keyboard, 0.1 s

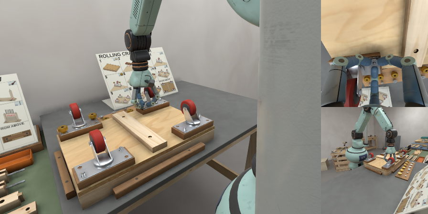R -79 273 665, 1 100 0, -100 1 4, 15, tips 0 -16 132, 14 8 132, -12 7 132. Base. Camera 352, -2 39 92, 100 5 0

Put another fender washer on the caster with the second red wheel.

> f2 x4
